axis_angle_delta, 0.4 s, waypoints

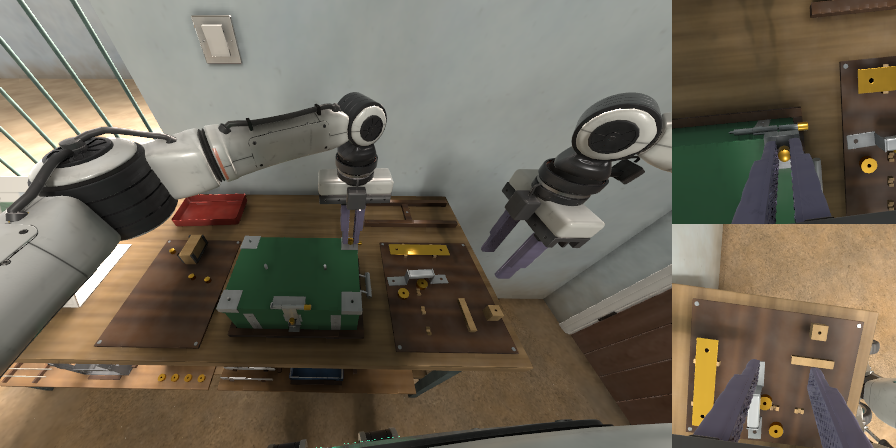R 375 -350 952, 0 0 -100, -99 13 0, 52. L 480 -75 931, 0 0 -100, -7 -100 0, 13. Base. Head -6 46. Camera 150 -8 1317, 69 -7 -72, -10 -99 0

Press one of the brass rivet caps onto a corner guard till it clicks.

right position: -0.1 0.0 0.0; rotation: 0.01 -0.50 0.86 0.6
left position: 0.0 0.0 -1.0; rotation: -0.71 -0.68 -0.16 0.2; gripper: 0.0
base: -0.1 0.0 0.0
